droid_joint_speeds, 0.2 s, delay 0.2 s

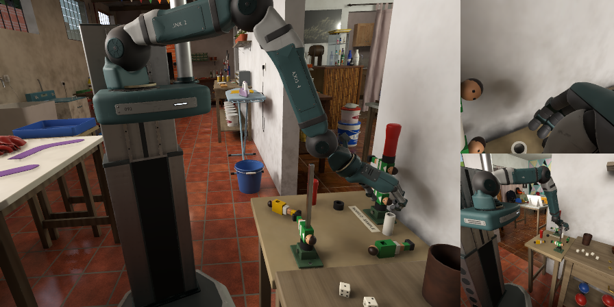R joints -53 72 85 -27 44, 439 560 108, -13 51 -85, 94 33 5, 35, tips 15 22 124, 21 71 126, 4 72 126. Torso joints 772. Base. Camera 856 -29 467, -88 34 -33, 37 93 -4

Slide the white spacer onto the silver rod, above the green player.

[-0.01, 0.06, -0.13, 0.06, 0.19, 0.64, 0.000, 0.000, 0.000, 0.000, 0.000, 0.000, 0.000, 0.000, 0.000, 0.000, 0.000, 0.000, 0.00]
